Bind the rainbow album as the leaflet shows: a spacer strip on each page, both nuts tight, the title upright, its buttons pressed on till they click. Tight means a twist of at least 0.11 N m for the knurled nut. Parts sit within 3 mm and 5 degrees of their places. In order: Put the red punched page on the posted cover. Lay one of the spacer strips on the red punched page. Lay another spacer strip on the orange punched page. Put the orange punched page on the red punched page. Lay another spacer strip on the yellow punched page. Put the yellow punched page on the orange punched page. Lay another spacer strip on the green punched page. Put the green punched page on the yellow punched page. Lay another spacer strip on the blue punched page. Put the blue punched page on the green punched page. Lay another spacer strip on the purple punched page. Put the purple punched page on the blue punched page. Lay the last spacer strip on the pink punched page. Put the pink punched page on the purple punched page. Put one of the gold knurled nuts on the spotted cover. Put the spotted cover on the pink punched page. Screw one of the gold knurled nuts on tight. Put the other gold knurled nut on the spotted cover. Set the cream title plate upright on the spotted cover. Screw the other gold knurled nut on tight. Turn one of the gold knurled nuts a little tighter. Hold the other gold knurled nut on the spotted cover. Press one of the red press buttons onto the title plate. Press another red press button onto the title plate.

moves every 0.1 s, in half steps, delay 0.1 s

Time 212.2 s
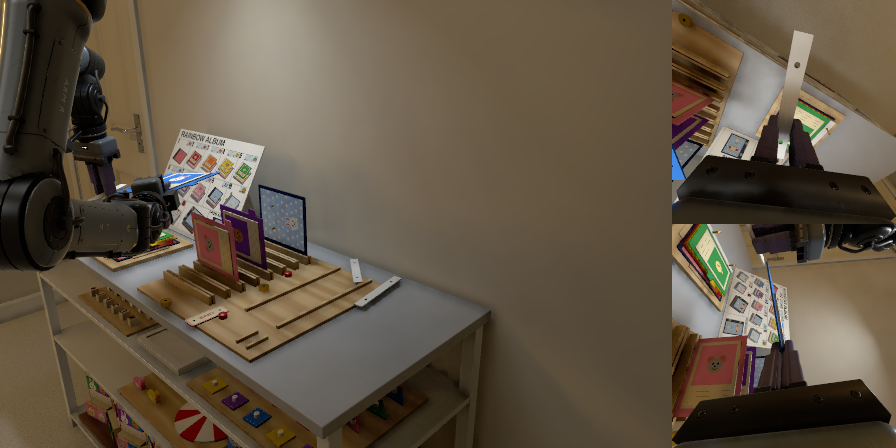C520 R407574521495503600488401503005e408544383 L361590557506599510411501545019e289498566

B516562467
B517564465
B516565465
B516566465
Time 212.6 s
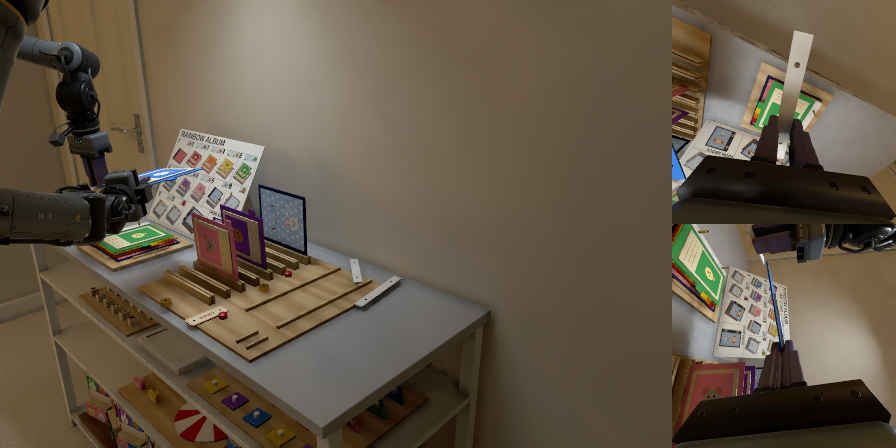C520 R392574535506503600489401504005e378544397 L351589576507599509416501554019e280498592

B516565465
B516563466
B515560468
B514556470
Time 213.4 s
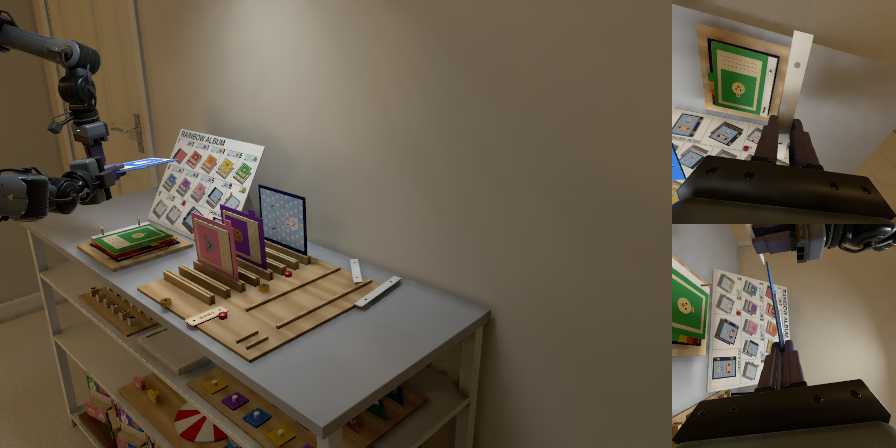C520 R370574563524503597490401506005e332544428 L337589610508599507428501569019e271498638

B505523488
B503515492
B502507496
hold
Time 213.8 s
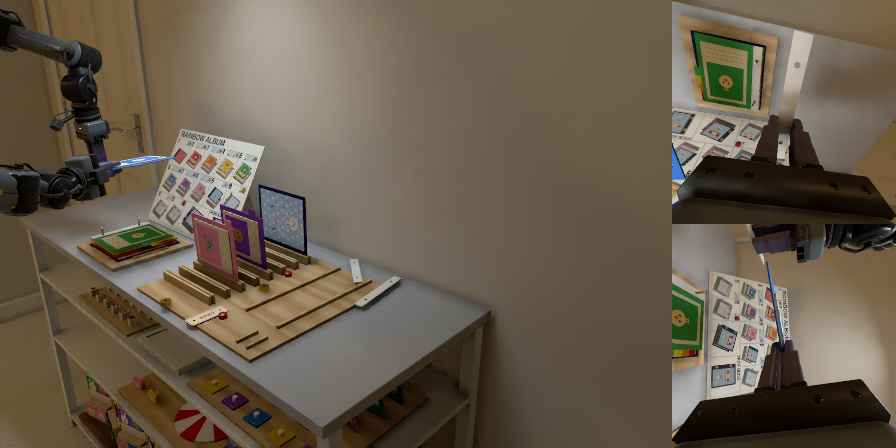C520 R366574568528503596490401506005e325544434 L335589617509599507430501571019e270498645

hold
hold
hold
hold
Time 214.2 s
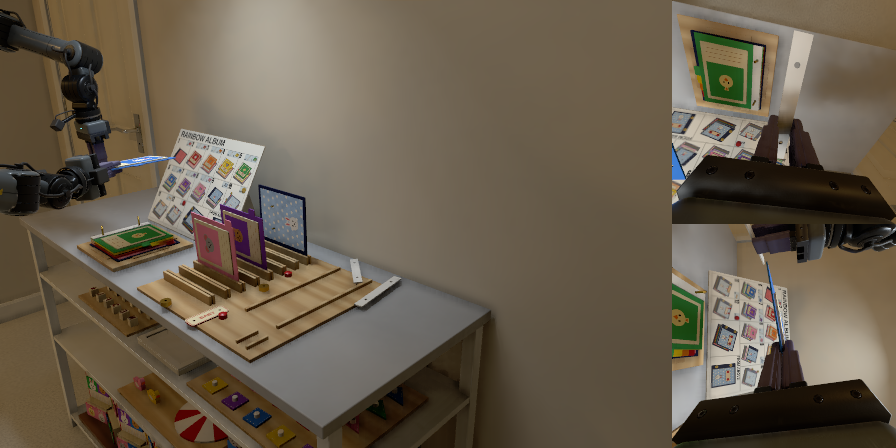C520 R367574568528503596490401506005e326544433 L335590616509599507430501571019e270498645

hold
R496520502 L502512500
R493544507 L504524498498500502500
R491558509 L504530496496500502500
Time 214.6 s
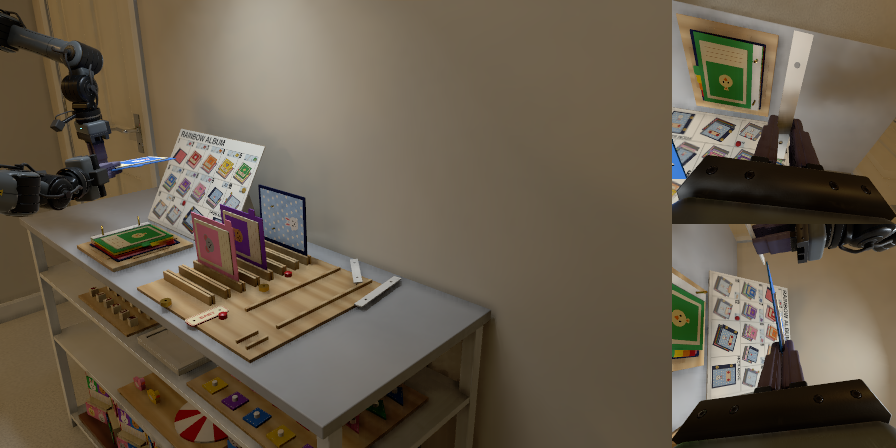C520 R366577568528503596490401506005e326545435 L335591616508599507430501571019e271500644

R491566511 L504534498496500502500
R489572511498500500500 L504538498496500502500
R487574509 L506540497498500502500
R487572507 L508540495498500504500
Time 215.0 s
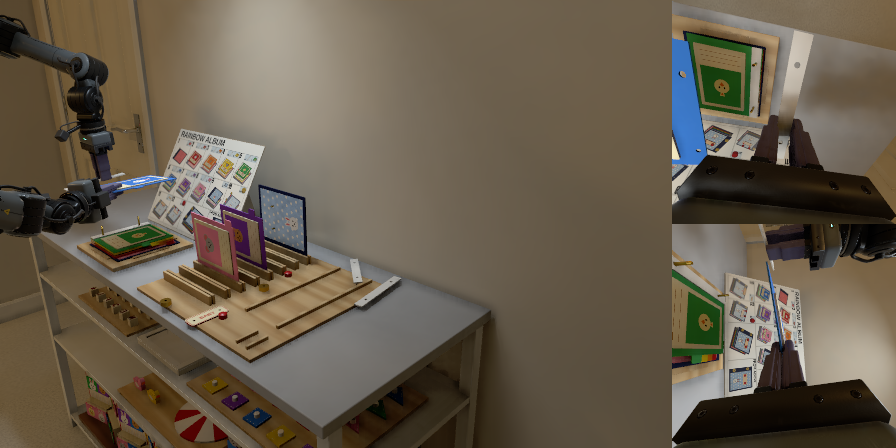C520 R364590570528503596490401506005e327548441 L336598616506600504430501571019e272503643

R490566505 L507540493496500504500
R494558503 L507540493496500502500
R496552500 L503538494496500502500
R498546498 L504532496496500502500
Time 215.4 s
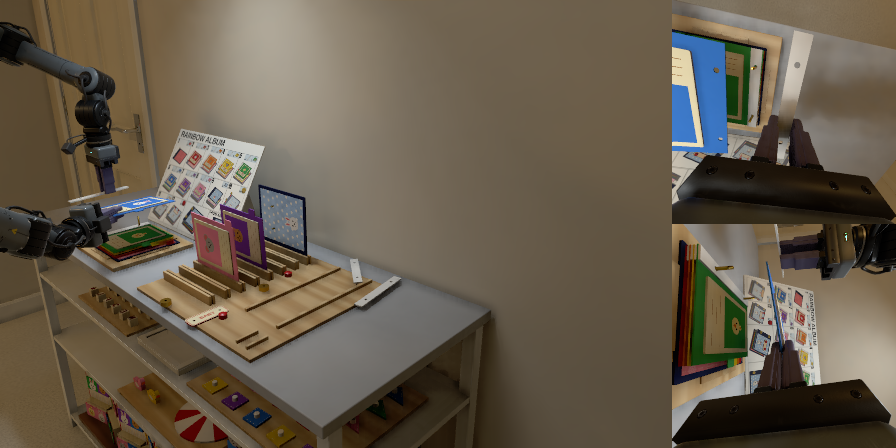C520 R362607572528503596490401507005e329552449 L338608614503600502430501571019e277509640

R500536500 L504526498
R500524500 L504516500498500502500e512502495
R500512500 L502510500e510498497
R500506500
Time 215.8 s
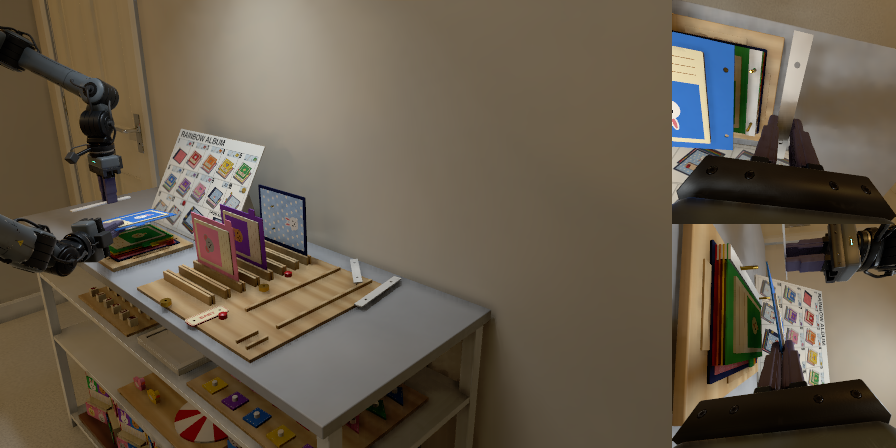C520 R361614571528504596490401507005e330554453 L339613614502600500430501571019e279510638

L500502500
L500500500
hold
hold
hold
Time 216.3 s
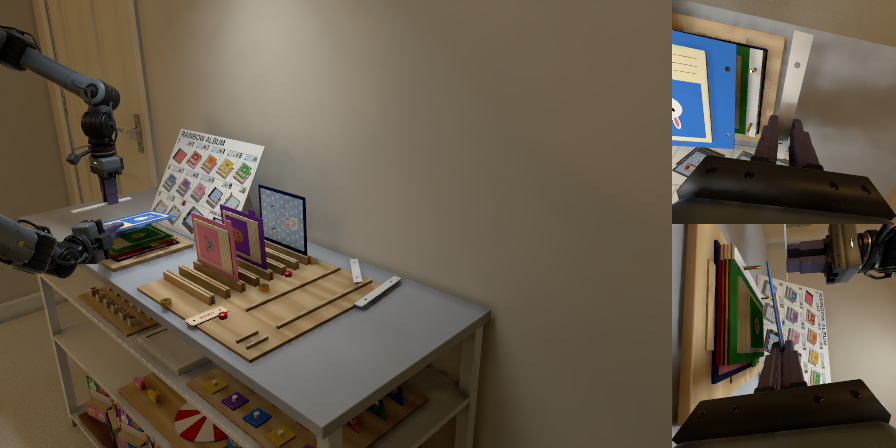C520 R361614572528504596490401507005e330554453 L339614614502600500430501571019e279510638

R494500504
R489502509
R485504515500498500500
R485504517
R487504515
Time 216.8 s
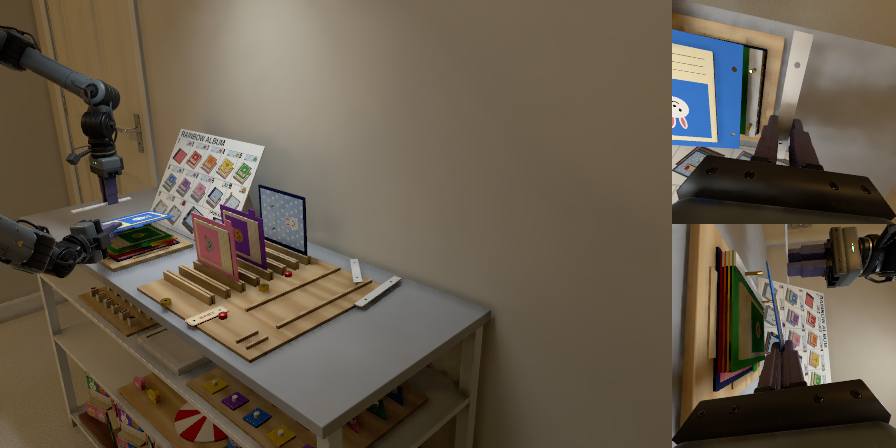C520 R359615574527504596490401507005e330554455 L339614614502600500430501571019e279510638

R489506511
R492506505
R496506500
R500506500
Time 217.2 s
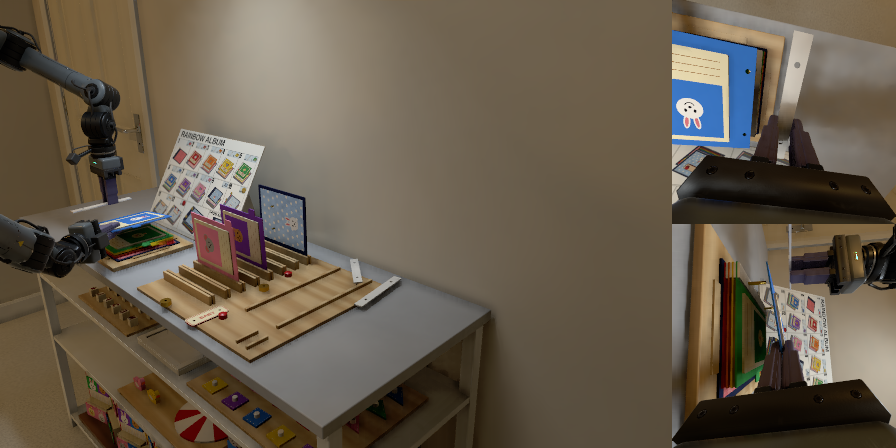C520 R357616576527504596490401507005e329555457 L339614614502600500430501571019e279510638

R500504500
R500502500
hold
hold
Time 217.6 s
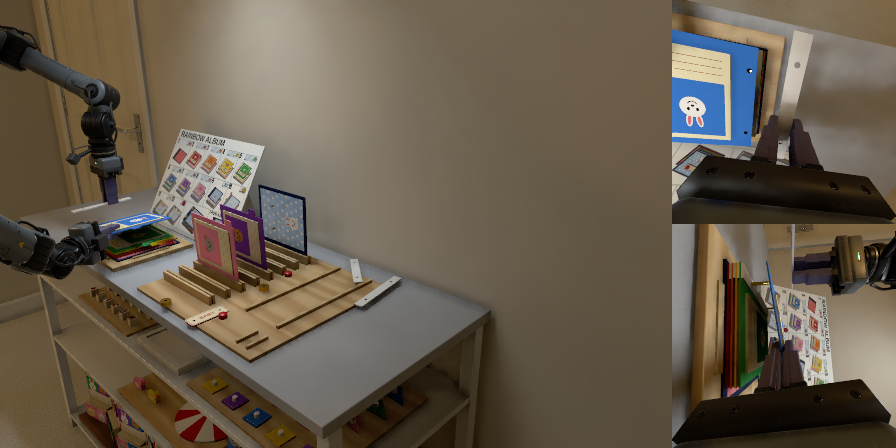C520 R357617576527504596490401507005e330555457 L339614614502600500430501571019e279510638

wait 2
R500500500500500498500
R500502500
R500502502
R500502502
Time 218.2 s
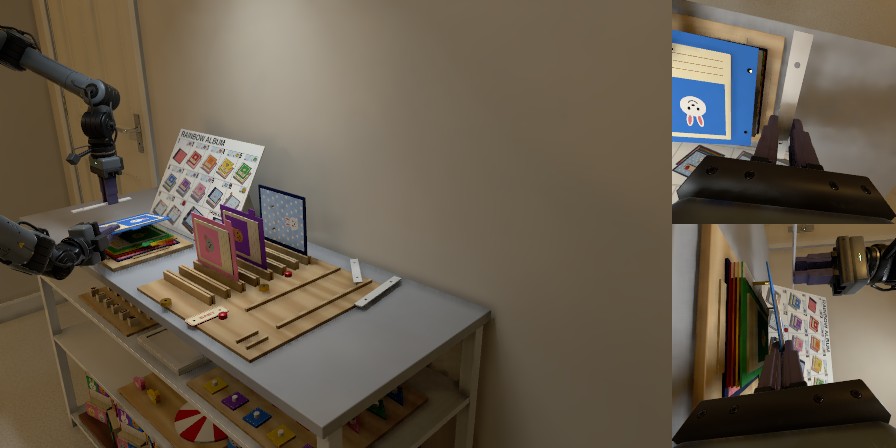C520 R357617576527504596489401507005e330555458 L339614614502600500430501571019e279510638

R500504502
R500506500
R500506500
R500506500
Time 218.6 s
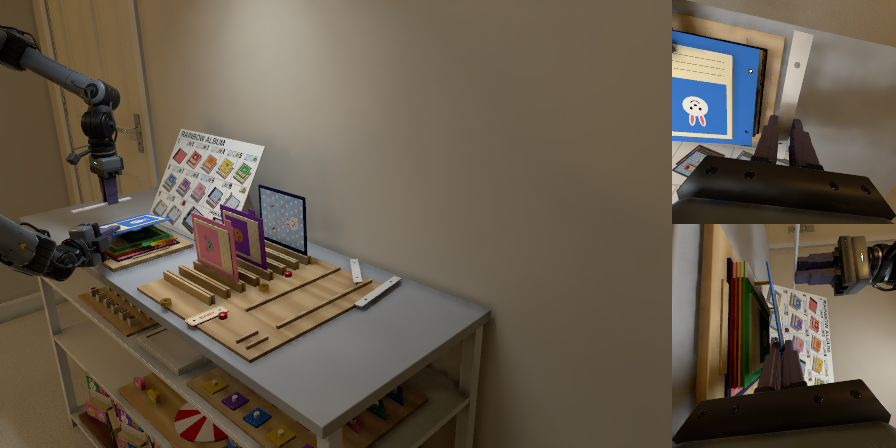C520 R357618576527504596489401507005e330555459 L339614614502600500430501571019e279510638

R500504498
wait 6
R502500498
hold
hold
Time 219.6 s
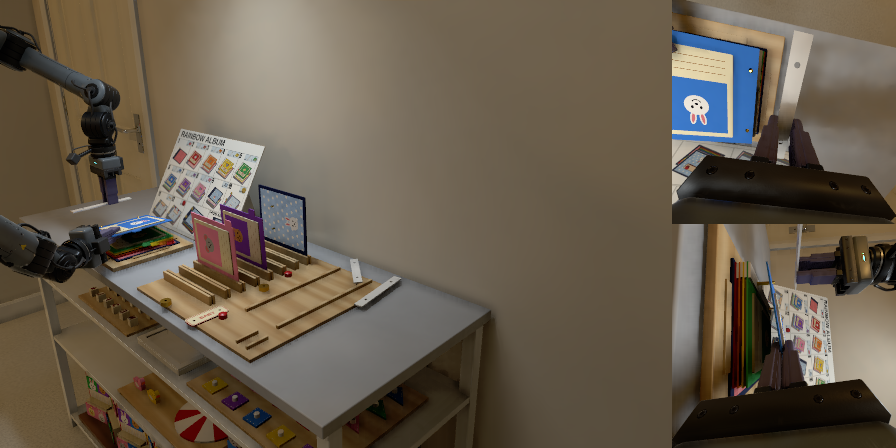C520 R357619576526504596489401507005e331555459 L339614614502600500430501571019e279510638

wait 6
R502500500
hold
R502502502
R502504502
R500506500
R500506500
R498508500
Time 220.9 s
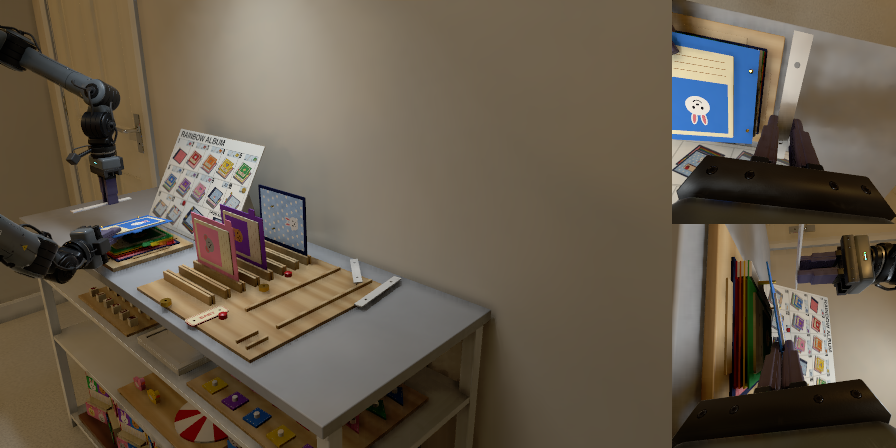C520 R357619576527503596489401506005e331556460 L339614614502600500430501571019e279510638

R498510500
R498512500496500498500
R500510502496500498500
R500506502498500498500
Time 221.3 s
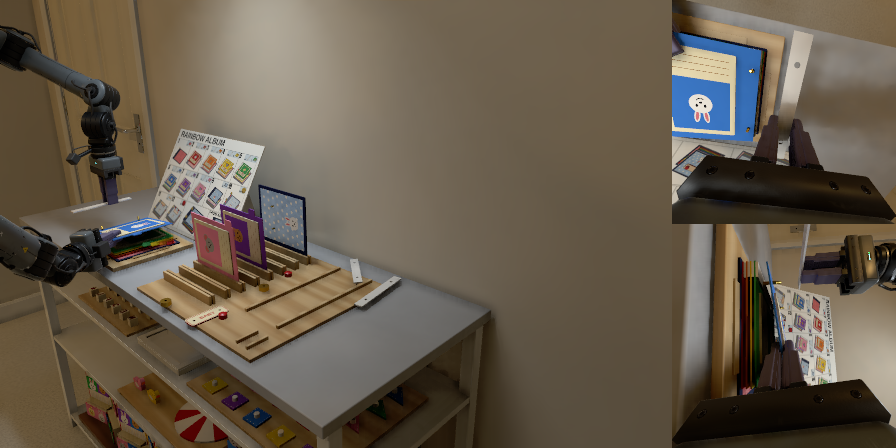C520 R357622576527504596489401508005e331556461 L339614614502600500430501571019e279510638

hold
R500502500
hold
hold
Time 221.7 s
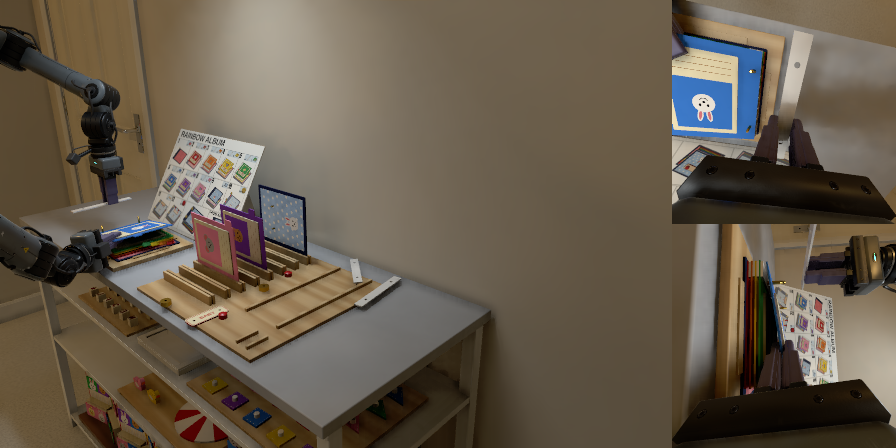C520 R357622576527505596488401508005e331556462 L339614614502600500430501571019e279510638

R500500500500500500514
R500500500500500500508
hold
hold
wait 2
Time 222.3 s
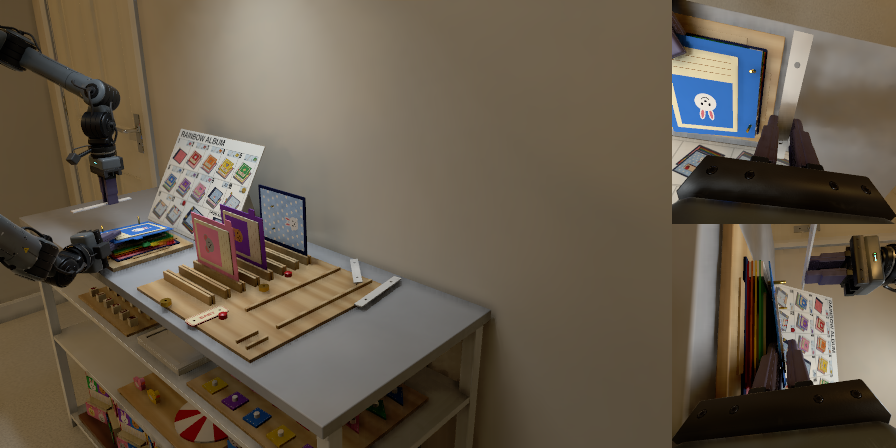C520 R357622576527505596488401508013e331556462 L339614614502600500430501571019e279510638

hold
R498500496
R493500493
R491500487
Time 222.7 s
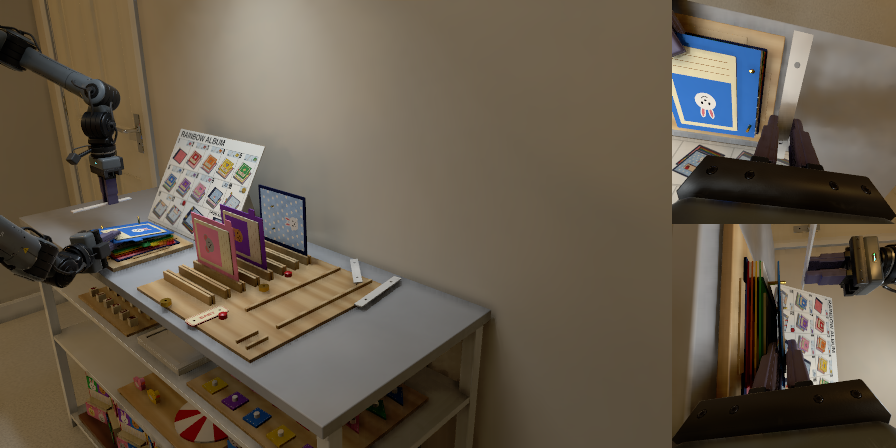C520 R356622576527505596488401508013e331556461 L339614614502600500430501571019e279510638

R489500485
R489500485
R489502485
R487502485 L508502495
